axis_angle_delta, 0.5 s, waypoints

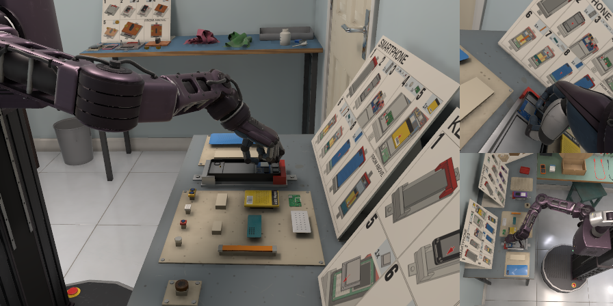R 564 -11 829, 1 2 -100, 100 6 2, 8, tips 14 25 90, 15 54 92, 5 37 60, -9 34 53, -18 33 48. Base. Camera 610 -838 1234, -13 90 -41, 99 12 -4

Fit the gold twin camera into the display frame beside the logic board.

position: -11.1 -8.6 0.8; rotation: -0.76 0.51 -0.40 1.3; gripper: 0.8; thumb: 0.0 0.0 0.0; index: 0.0 0.0 0.0; middle: 0.0 0.0 0.1; ring: 0.0 0.0 0.2; little: 0.0 0.0 0.1
base: 0.0 0.0 0.0
